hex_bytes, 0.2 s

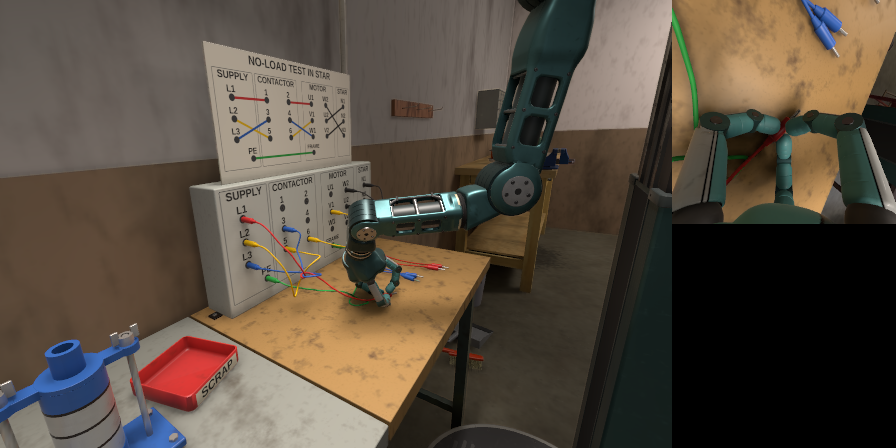R 110 376 681, 48 85 21, 73 -27 -62, 10, tips 0 -14 136, 10 6 135, -13 8 136. Base. Camera 381, -1 27 96, 100 4 0

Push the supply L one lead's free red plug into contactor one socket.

800800800800800800FFF80080E7F58008008008177EA7EF800800800
